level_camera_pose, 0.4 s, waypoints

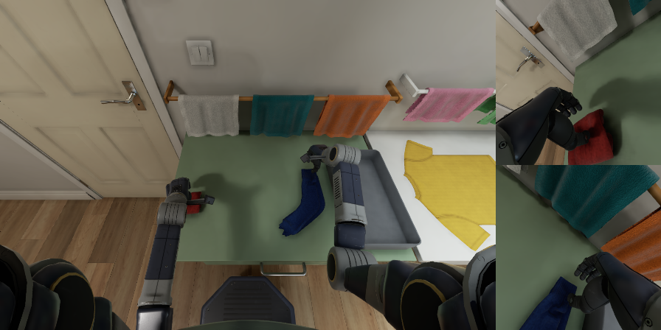R 261 682 474, 0 100 0, -5 0 100, 37, tips 15 21 124, 21 73 125, 4 73 125, -13 73 122, -28 76 109. L -229 703 354, -6 98 20, 26 21 -94, 42, tips 15 -17 124, 21 -75 125, 4 -75 125, -12 -75 121, -28 -77 109. Base. Head 0 55. Camera 1559, 0 82 57, 100 0 0
R565670368500600500495500600037t500500500i500500500m500500500r500500500l500500500 L443676338494598520526521406042t500500500i500500500m500500500r500500500l500500500 B500500500 E500500

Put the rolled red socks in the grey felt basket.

Ri500499500l500499500 L443669337496599514526514404044i500498500m500498500r500498500l500499500
